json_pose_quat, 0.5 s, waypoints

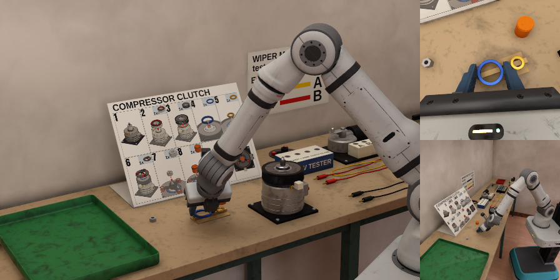R 644 61 28, 51 -41 -76, -62 -78 0, 46. Base. Camera -374 1388 781, 57 -76 -32, -81 -59 -3
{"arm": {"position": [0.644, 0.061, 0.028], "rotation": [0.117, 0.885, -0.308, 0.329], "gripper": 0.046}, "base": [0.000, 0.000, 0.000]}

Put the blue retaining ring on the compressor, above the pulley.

{"arm": {"position": [0.617, 0.029, 0.095], "rotation": [0.122, 0.879, -0.323, 0.328], "gripper": 0.037}}
